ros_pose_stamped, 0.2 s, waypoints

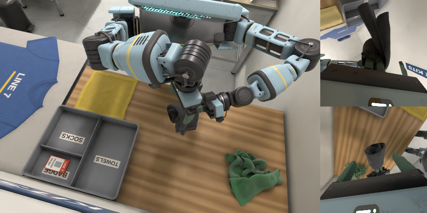R 518 -54 1153, 0 0 -100, -97 -26 0, 105. L 503 -22 1071, 16 -98 -13, 81 5 59, 5. Base. Camera 802 -164 1698, -46 8 -89, 7 100 5
right_pose: {position: {x: 0.5185, y: -0.0543, z: 1.1530}, orientation: {x: -0.794, y: 0.608, z: 0.000, w: 0.001}}
right_gripper: {position: 0.1046}
left_pose: {position: {x: 0.5029, y: -0.0224, z: 1.0708}, orientation: {x: 0.641, y: 0.393, z: -0.249, w: 0.610}}
left_gripper: {position: 0.0050}
base: {forward: 0.0000, left: 0.0000, turn_left: 0.000}

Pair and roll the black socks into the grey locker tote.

right_pose: {position: {x: 0.5184, y: -0.0538, z: 1.1526}, orientation: {x: -0.794, y: 0.608, z: -0.001, w: 0.001}}
left_pose: {position: {x: 0.5029, y: -0.0224, z: 1.0709}, orientation: {x: 0.642, y: 0.392, z: -0.248, w: 0.610}}
left_gripper: {position: 0.0002}
base: {forward: -0.0007, left: 0.0000, turn_left: 0.000}
